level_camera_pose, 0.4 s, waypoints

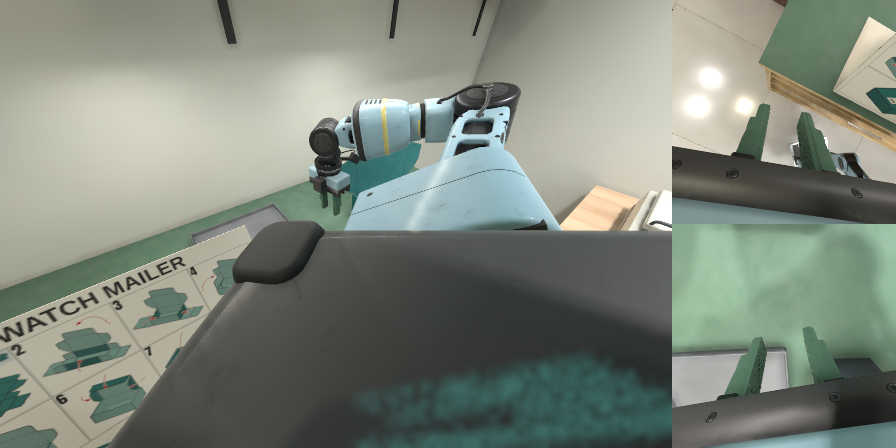R -16 401 531, 3 100 2, 72 0 -69, 40. L -432 335 -205, -33 91 26, 63 0 77, 30. Base. Head -73 41. Camera 1415, 0 66 75, 100 0 0
R496600383503600502572500431040 L392584199467591526563500577030 B500500500 E500500

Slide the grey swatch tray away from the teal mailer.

R483602384503600509596500473040
